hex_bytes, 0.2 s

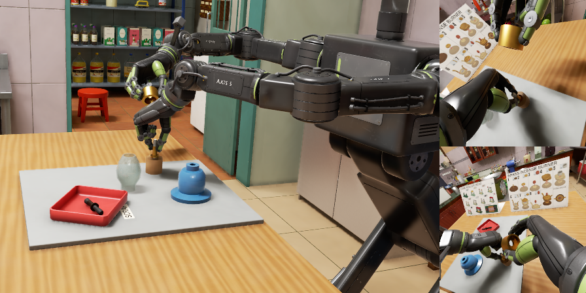R -157 268 1310, 23 61 -76, -96 0 -28, 34, tips 15 22 124, 24 70 125, 6 72 125, -10 43 56, -22 42 51. L -133 381 1237, 5 99 16, 96 0 -27, 0, tips 15 -36 124, 18 -56 126, 6 -44 67, -10 -41 59, -21 -41 54. Base. Camera 459, 2 29 96, 100 -7 0

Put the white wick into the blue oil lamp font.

800800800800800800CC58008008008008008008008008008008008008008008008187FE7B0800800800FF78008008008008008008008007EE8008008007FE7FA7F1800800800
